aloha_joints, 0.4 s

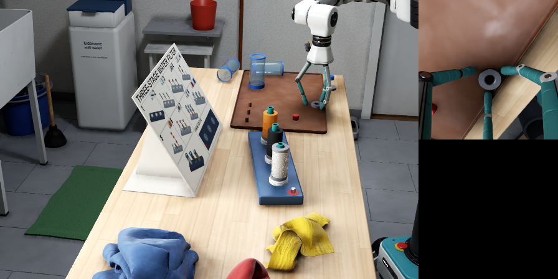R joints 86 86 -88 130 -95 85 62, 339 -315 836, 0 1 -100, -95 30 1, 53, tips 0 -32 200, 28 16 199, -29 16 200. Torso joints 282. Base. Camera 1021 1438 1642, -16 -88 -46, -98 18 0
[1.507, 1.495, -1.530, 2.265, -1.653, 1.490, 1.082, 0.30, 0.000, -0.032, 0.200, 0.028, 0.016, 0.199, -0.029, 0.016, 0.200, 0.282, 0.000, 0.000, 0.000]

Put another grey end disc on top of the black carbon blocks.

[1.506, 1.498, -1.531, 2.266, -1.654, 1.488, 1.080, 0.25, 0.000, -0.027, 0.200, 0.024, 0.014, 0.199, -0.024, 0.014, 0.200, 0.282, 0.000, 0.000, 0.000]
